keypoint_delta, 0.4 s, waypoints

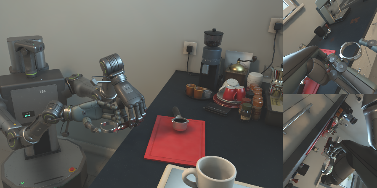R -114 557 897, 68 -2 -74, 73 -7 68, 78, tips 18 8 148, 25 103 149, 5 104 149, -15 104 145, -32 107 130. L -35 578 954, 9 100 2, -64 4 77, 20, tips 18 -37 148, 25 -74 149, 5 -74 149, -14 -73 144, -32 -71 130. Camera 657, 1 43 90, 100 -2 0

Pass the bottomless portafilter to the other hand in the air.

R503499498497500497503499504t500500500m500501500r500500500l500500500 L500499501510499488491500511t499462484i499522491m500511496r501506498l500500500
